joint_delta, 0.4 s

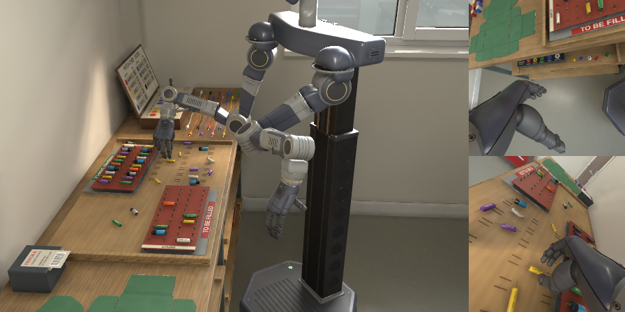R joints 42 22 -1 82 39 -103 -83, 427 -360 52, 0 0 -100, 62 79 0, 21, tips 15 29 124, 24 65 125, 6 65 125, -10 40 66, -22 39 60. L joints -20 55 84 109 -46 -104 -80, 342 380 134, -42 0 -91, -91 0 42, 96, tips 15 12 123, 21 -106 124, 4 -106 125, -13 -107 122, -28 -104 102. Torso joints 682. Base. Camera 1062 1412 965, -42 -79 -44, -88 47 -1

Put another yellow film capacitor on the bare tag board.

R506501488456500495424501t500500500i500500500m500500500r500500499l500500500 B500500500
